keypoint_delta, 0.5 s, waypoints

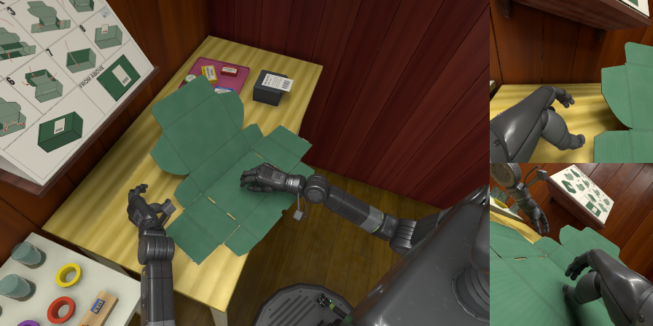R 40 826 503, -65 73 21, -70 -68 22, 15, tips 15 32 124, 23 62 125, 6 62 125, -10 40 66, -21 39 60. L -240 791 440, 17 62 77, 89 23 -38, 65, tips 15 -7 124, 24 -87 126, 7 -87 125, -10 -40 66, -21 -39 60. Base. Camera 852, 3 81 58, 100 -4 0

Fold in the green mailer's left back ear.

R501508500519518494485487504t497477502i500500500m500500500r500500499l500500500 L555493511462515510451496491t500500500i500499499r500500499l500500500 B500500500
